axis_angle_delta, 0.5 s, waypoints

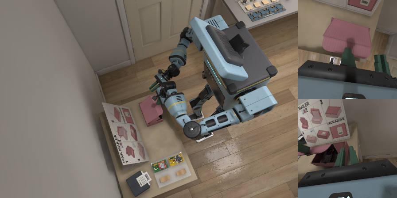R 429 -201 112, 91 22 -34, 19 -98 -11, 14. L 428 -69 149, 35 2 -94, 1 -100 -1, 0. Base. Camera 615 459 1576, -9 -38 -92, -93 35 -5

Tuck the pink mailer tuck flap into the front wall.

right position: 3.9 0.9 3.4; rotation: 0.16 0.51 0.84 24.7; gripper: 5.4
left position: 0.0 0.0 -0.1; rotation: 0.35 0.93 0.10 0.1
base: 0.0 0.0 0.0
